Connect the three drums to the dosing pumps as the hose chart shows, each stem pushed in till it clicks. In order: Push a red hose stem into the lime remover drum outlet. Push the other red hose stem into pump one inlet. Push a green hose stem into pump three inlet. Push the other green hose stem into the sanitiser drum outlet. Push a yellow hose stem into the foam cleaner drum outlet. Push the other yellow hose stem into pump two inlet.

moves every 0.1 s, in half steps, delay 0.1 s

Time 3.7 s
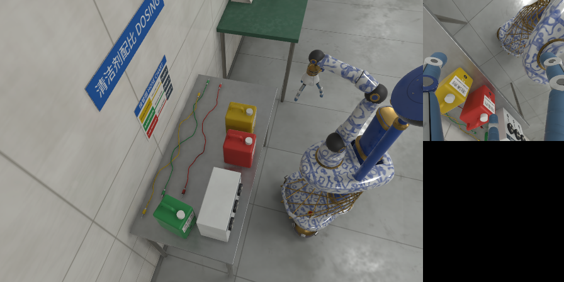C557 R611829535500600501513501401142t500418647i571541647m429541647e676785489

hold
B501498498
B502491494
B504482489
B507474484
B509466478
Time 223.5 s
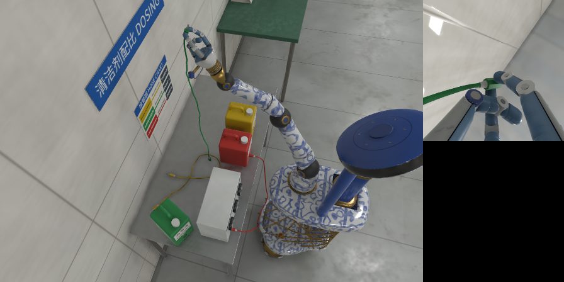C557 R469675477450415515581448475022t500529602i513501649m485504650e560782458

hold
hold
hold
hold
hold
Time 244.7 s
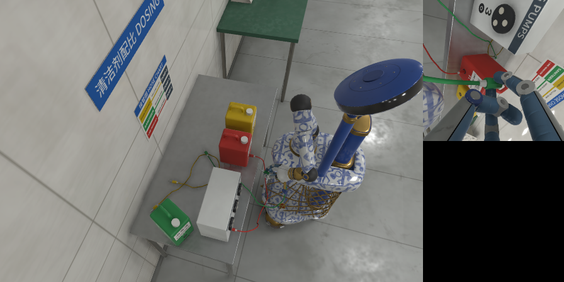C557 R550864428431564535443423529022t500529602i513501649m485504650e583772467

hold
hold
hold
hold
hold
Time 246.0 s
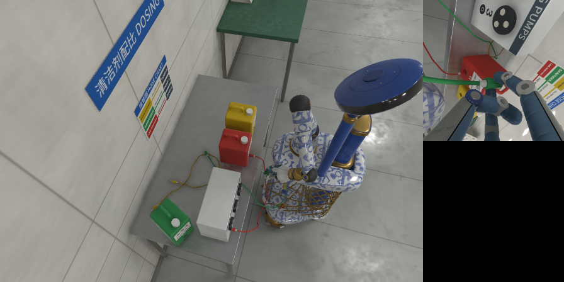C557 R550866427432565535442424530022t500529602i513501649m485504650e582772467

R487552478495496488500
R483566471494496486500
R481578463490496484500
R474590458489494481500
R468596452489492481500
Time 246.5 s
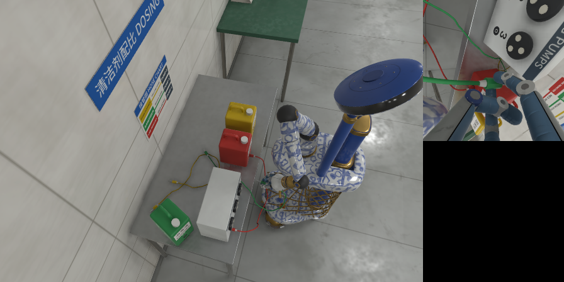C557 R546883419440574529433433532022t500529602i513501649m485504650e568780460

R463600450491492482500e425572466
R459598452490494484500e431574472
R457588460491494487500e445566481
R457578469493494487500e456558489
R460564477494494490500e464548495
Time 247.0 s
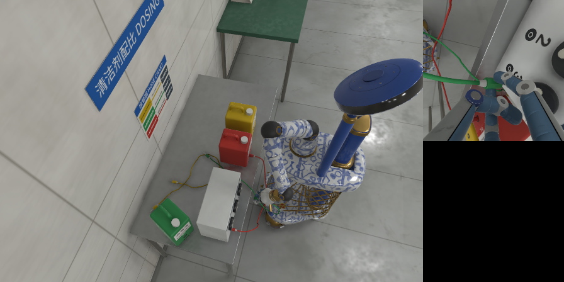C557 R536908408450584522423446532022t500529602i513501649m485504650e551798451

R464550486495494493500e470540501
R471538492e479528503
R479526496496498498500
R489512499
hold
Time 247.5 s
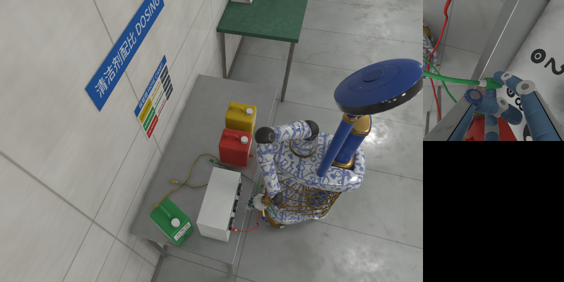C557 R528920405454587519419450532022t500529602i513501649m485504650e544808450

hold
hold
hold
hold
hold
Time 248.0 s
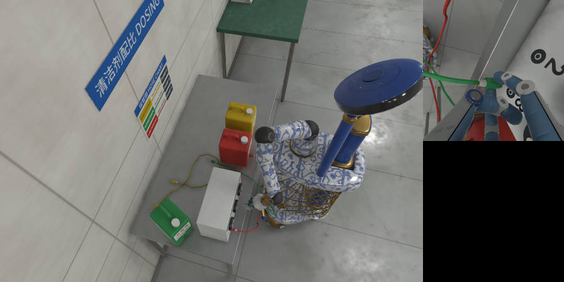C557 R528920405454587518419450532022t500529602i513501649m485504650e544809451

hold
R500500500
hold
hold
hold
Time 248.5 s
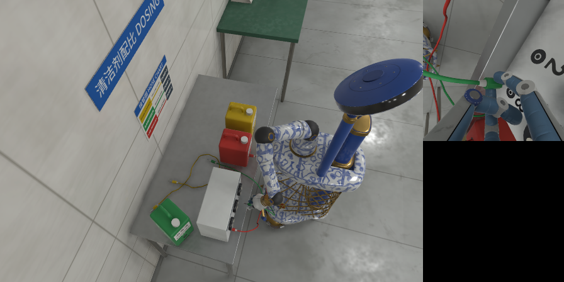C557 R528920405454587518419450532022t500529602i513501649m485504650e544809451

hold
hold
hold
hold
hold
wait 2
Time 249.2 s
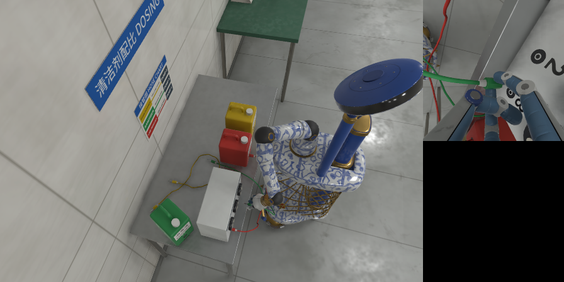C557 R528920405454587518419450532022t500529602i513501649m485504650e544809451

hold
hold
hold
R499500502
R495502515499500497500
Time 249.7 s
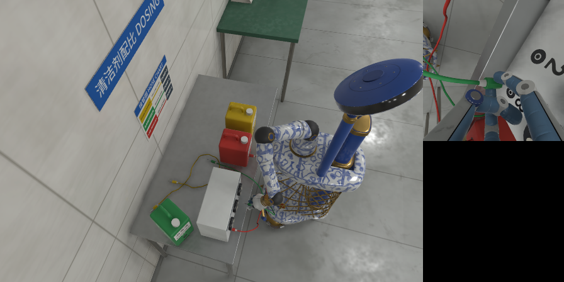C557 R528920405454587518419450532022t500529602i513501649m485504650e544809451

R492504529497502496500
R489504539497502496500
R489504539498502495500
R490504533500504496500
R492504525499502497500
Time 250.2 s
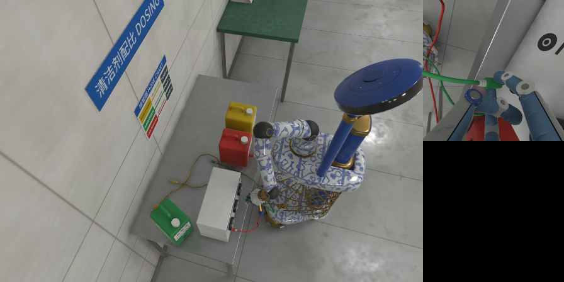C557 R526921413457589517418453534022t500529602i513501649m485504650e542807457

R495502513
hold
hold
hold
hold
hold
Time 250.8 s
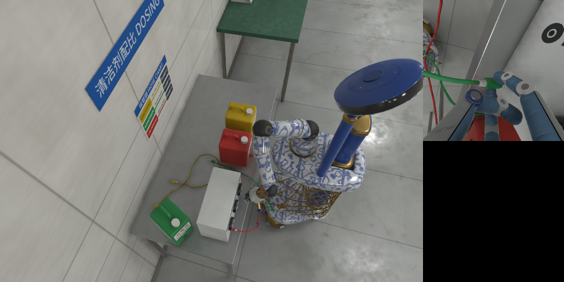C557 R525921415458589517418454534022t500529602i513501649m485504650e542806459

hold
hold
hold
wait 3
R496500503
R494500504502500501500
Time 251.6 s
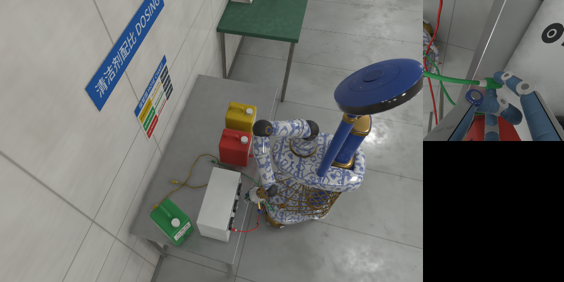C557 R525921415458589517418454534022t500529602i513501649m485504650e542806459

R492500503
R492500503
R489500504
R487500504
R487500504
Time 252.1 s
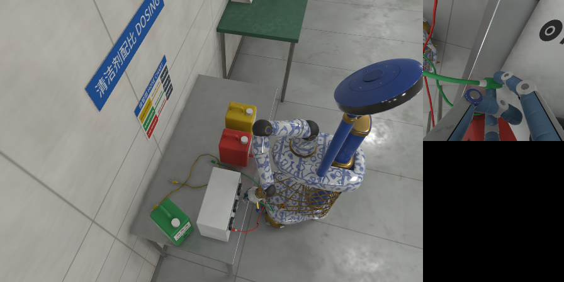C557 R522922416457589518418454534022t500529602i513501649m485504650e541806460

R487500504
R491498504
hold
R500500500
hold
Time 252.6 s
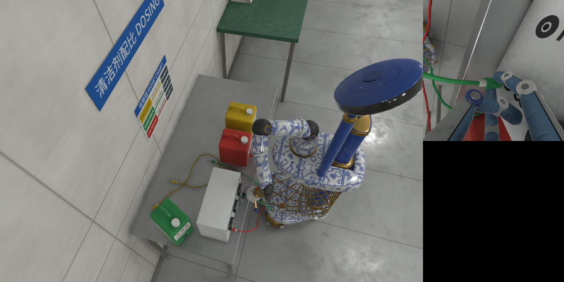C557 R520921417457589518418453534022t500529602i513501649m485504650e541806461

hold
hold
hold
hold
hold
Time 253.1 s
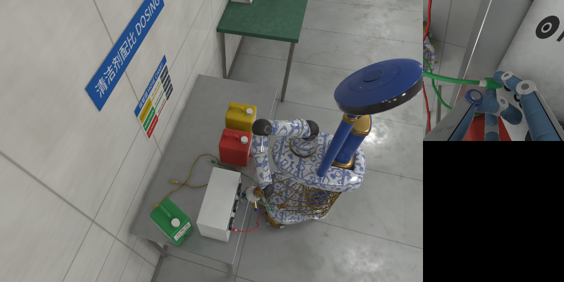C557 R520922417457588518418453534022t500529602i513501649m485504650e541806461

hold
R497498501
R495498502
R492498503
R489500504
hold
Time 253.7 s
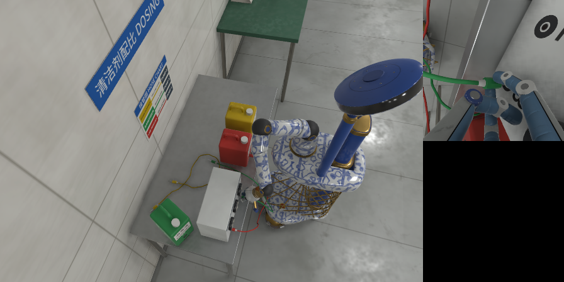C557 R519921417457589518418454534022t500529602i513500649m485502650e541806461

hold
hold
hold
R494500504
R489500504
R486498506
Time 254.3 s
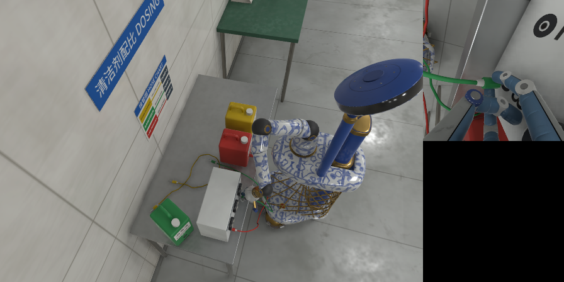C557 R519921417457589518418454534022t500529602i512498648m484501650e541806461

R484498505
R487500504
R492500503
R495500502
R499500502
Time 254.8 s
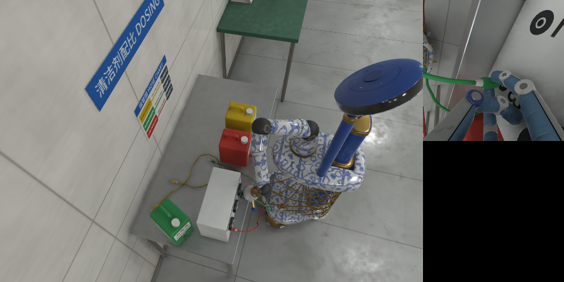C557 R517921418457589518418454534022t500529602i512497648m484500649e540806462

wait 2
R497500501
hold
Ri506505500m494504500
Ri509505499m490506499
Ri509505499
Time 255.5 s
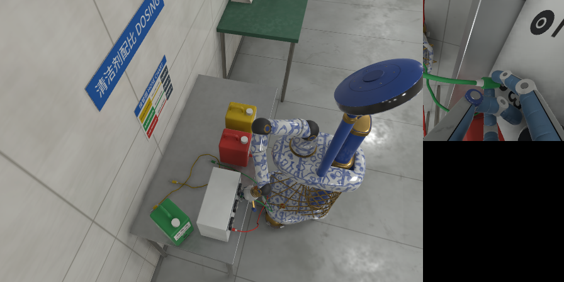C557 R517921418457589518418453534024t500529602i514499648m483502649e541806462

Rt500499499i509505499m490506500
Ri508509500m497505499
Ri503509500m501505499
Ri500508500m503504499
Rm502503499
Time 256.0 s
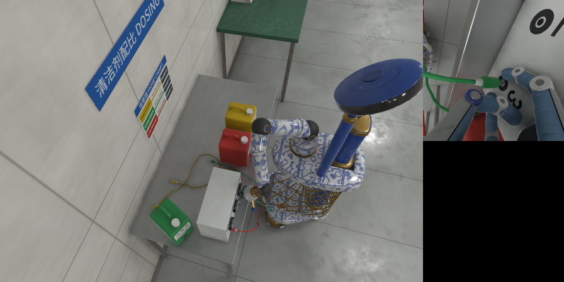C557 R517921418457589518418453534038t500528601i524509647m476510648e540806462

Rt500500501i498507500
Rt500501501i498509500
Ri498511500
R499498502500502500500i499512500
Ri500512501
R496498503i501512501
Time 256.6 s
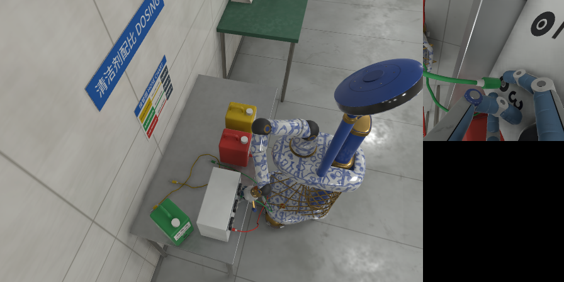C557 R517921418457589518418454533038t500529602i522513646m477513647e541806462

R498500504499500502500i502510502
R511504501501494503500i503509502
R524508497500488504500i503507502
R534510495500486504500i502501501
R532508494500486504500i500494499
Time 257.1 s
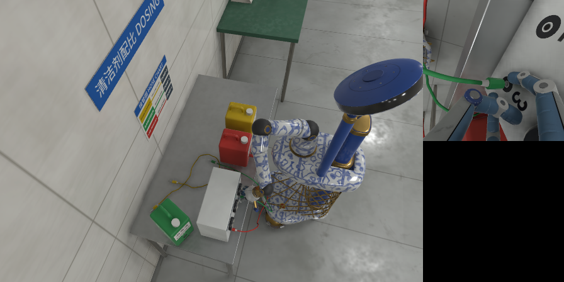C557 R519922417455588517417452529042t500529602i524521648m477513647e541806460

R520504497i498493498
R507502499i498494498e497502501
R500500500500500500500e495506504
hold
hold
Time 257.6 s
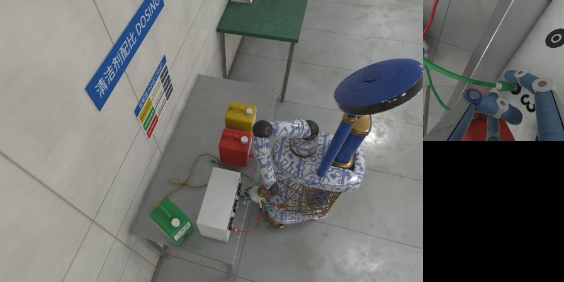C557 R524924416452587514417450524039t500529602i524514647m477513647e541807459

Ri491495500m508496500
Ri488493499m513493498
Ri487493498m514493497
Ri486492496m514492495
Ri485492494m514492494
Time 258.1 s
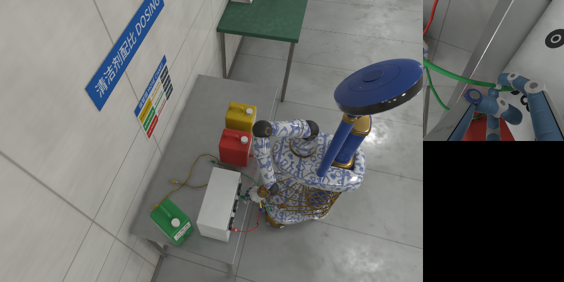C557 R524924416452587514417450524022t500529602i513507646m488506646e541807459

Ri485493494m515493494
Ri483495492m516494493
hold
R502502501m515496493
Rt500499499
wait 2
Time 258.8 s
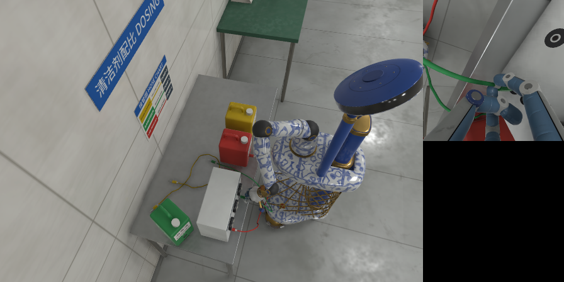C557 R524923416452587514417450524017t500528602i511503646m491503646e541807459

R492498503
R484494505
R476492508
R473494509
R478498507
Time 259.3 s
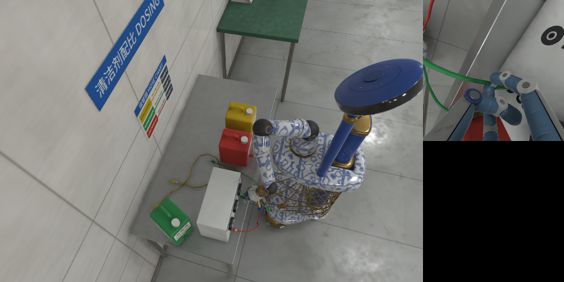C557 R521922417452587513416450524017t500528601i511495644m491495644e542806460

R481500506t500501501i484505494m514505495
R473500509t500500499i484507495m514507496
R461500511i485508496m513508497
R462500512i484508495m515508496
hold
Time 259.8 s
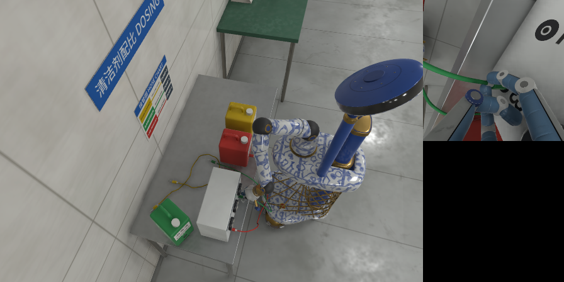C557 R517922418453587513416451524021t500528601i510491642m490491642e541806462

Rt500500501
hold
hold
hold
hold
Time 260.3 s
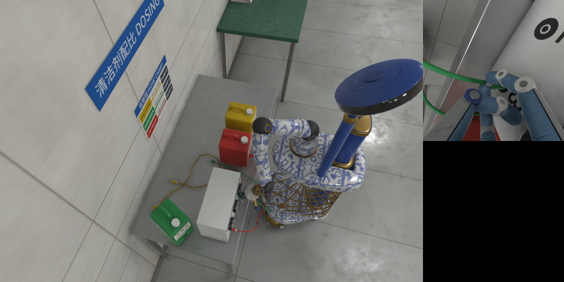C557 R517922418453587513416451523022t500528601i510490642m491490642e541805463

hold
R499502502
R514502498
R522504496
R520504497
R514502498i483500492m515500493
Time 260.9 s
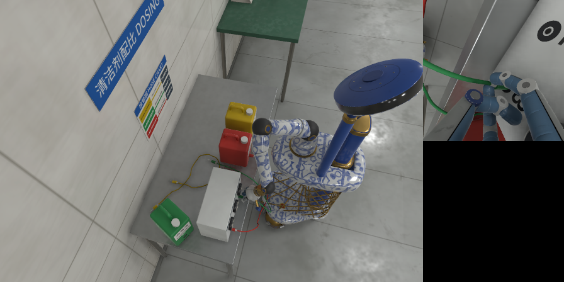C557 R520922418452587514417450524016t500528601i511498645m491498645e541806461

Ri482495490m516495491
Rt500500501
Ri482493489m516493490
Ri503503499m496503499
Ri509505499m491505499
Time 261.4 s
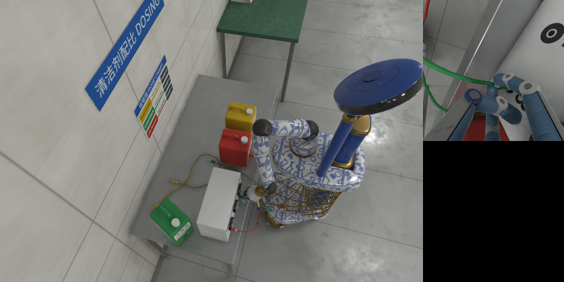C557 R521923417452587514417450524016t500528602i511502646m491502646e542806460

Rt500500499i509505499m491505499
Rt500500498i509505498m491505498
Ri512508501m489508501
Ri510508502m488509502
Rt500500501i507507502m491507502
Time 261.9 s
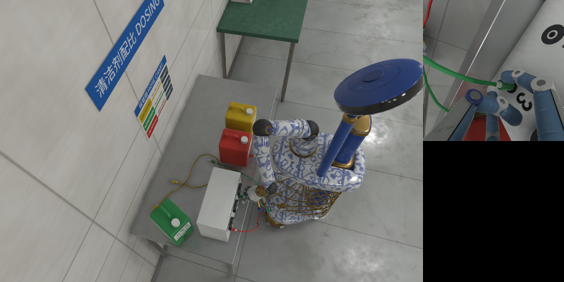C557 R522923417452587514417450524036t500528601i524510645m479510645e542806460

hold
Rt500500502m499502501
Ri500501500
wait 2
R519480494500504500500
R536456491500510500500
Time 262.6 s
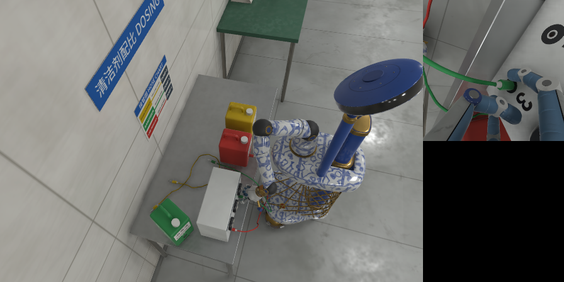C557 R522922417452587514417450524046t500528603i528516646m472516647e542806460

R547424495500516500500e533450506
R546400506502520501500e545434523
R536384523500522500500e557422542
R521378538501522498500
R503376551502522496500
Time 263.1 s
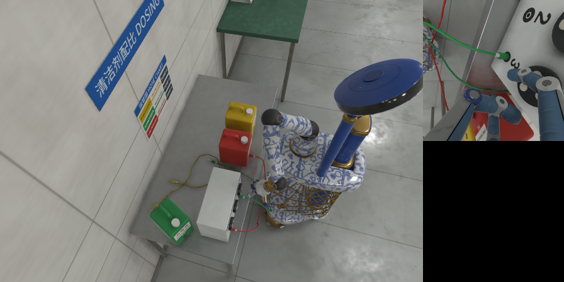C557 R532899419454587520422450537046t500528603i528516646m472516647e552791464

R490380555502522496500
R475384563500520496500
R461390568500518496500e585452566
R448402572499514497500e575466556
R435410575499510497500e563476543
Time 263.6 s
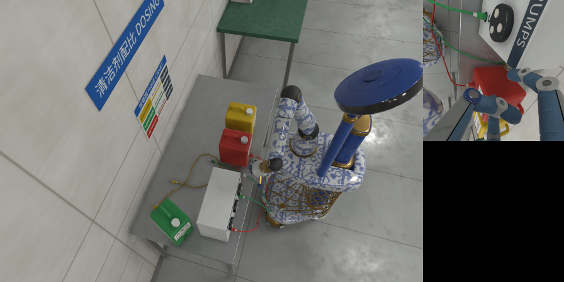C557 R527869435461588526427453550046t500528603i528516646m472516647e574773483

R429424574500508496500e543486535
R429438569500504496500e520496531
R442456556499502497500
R460472538
R479486519
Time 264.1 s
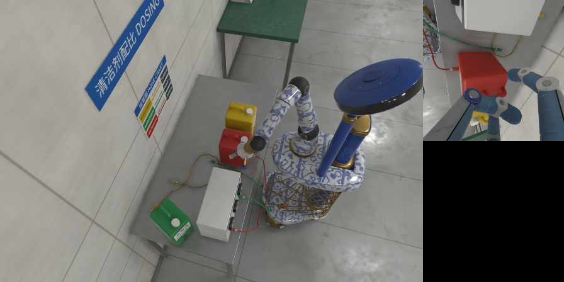C557 R511853452465590526428457554046t500528603i528516646m472516647e584770492

R492496507
hold
hold
hold
R499498502
R500498504 B500501500
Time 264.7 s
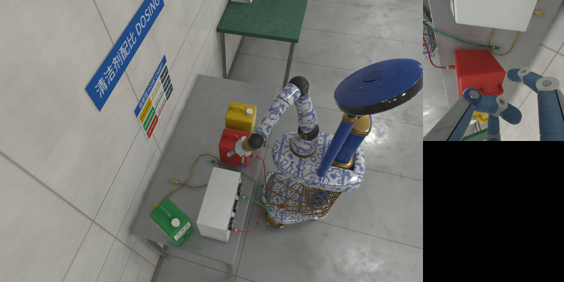C557 R509852453465590527428456554046t500528603i528516646m472516647e584770493

R502500505 B499503500
R501500507 B499504500
R500500509 B499505500
R502500514 B499506500
R502500514 B498507500
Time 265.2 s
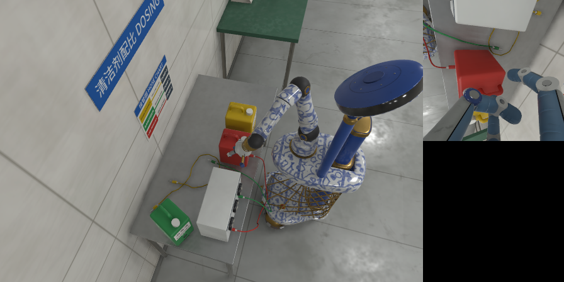C557 R509852453465590527428456554045t500528603i528516646m472516647e585770492

R503500517 B498508500
R501500521 B498509500
R501500521 B498510500
R503500521 B498511500
R503498524 B497512500
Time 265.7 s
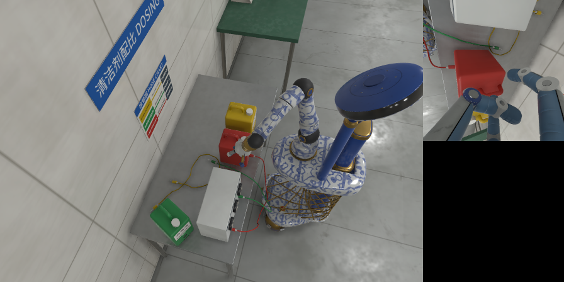C557 R509852453465590527428456554046t500528603i528516646m472516647e589769488

R501498525 B497513500
R503500529 B497514500
R503502529 B497514500
R502500530 B497514500
R502498532e509502522 B497515500
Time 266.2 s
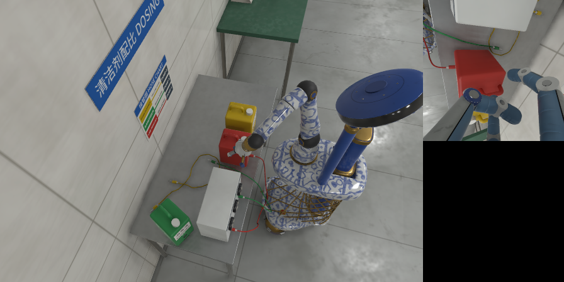C557 R509852453464590527428456554046t500528603i528516646m472516647e592769484

R502500532e509502522 B497516500
R502500535e507504526 B496517500
R503500533e506506528 B496517500
R502500535e507506530 B496517500
R502500535e508506529 B497517500
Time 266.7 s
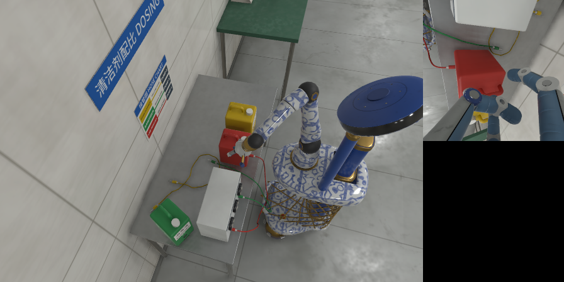C557 R509852453464590526428456554046t500528603i528516646m472516647e593770483

R502500535 B496517500
R502500535 B496517500
R504500536 B496517500
R502500535 B497518500
R502500535 B496517500
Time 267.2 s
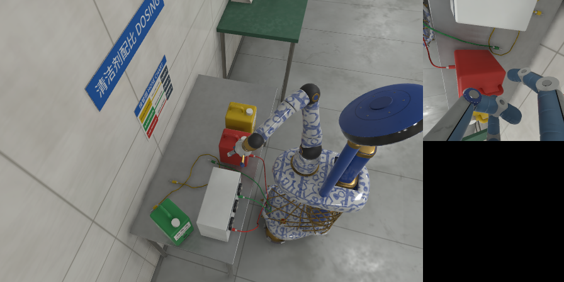C557 R509852454464590526428456554046t500528603i528516646m472516647e595772482

R503498533 B496517500
R505498534e512508520 B496517500
R502500532e512506517 B497516499
R500500531e512506517 B497515500
R503500533e511508519 B497515500
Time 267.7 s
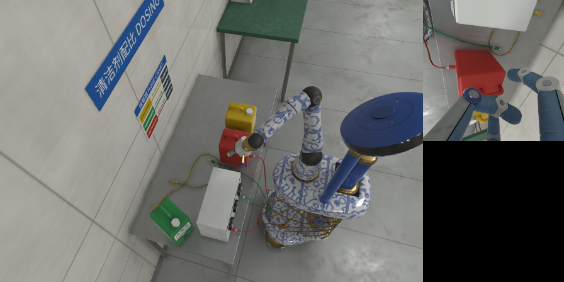C557 R509852453464590527429456554046t500528603i528516646m472516647e597774480

R502500530e512508517 B497515500
R502500526 B497514500
R502500528 B497514500
R502500526 B497513500
R502500523 B497512500
